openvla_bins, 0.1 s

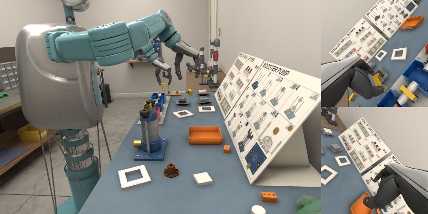R 110 -123 818, 7 95 32, 97 -14 18, 33, tips 15 13 124, 15 80 125, 6 44 74. L 23 -137 1189, 7 95 31, -96 -2 29, 20, tips 15 -23 124, 14 -72 125, 6 -45 63. Base. Camera 382, -7 -95 -31

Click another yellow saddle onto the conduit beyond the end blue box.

128 128 128 128 128 128 88 128 128 128 128 128 128 128 128 128 123 126 145 128 122 126 13 128 128 128 128 128 128 128 128 128 128 128 128
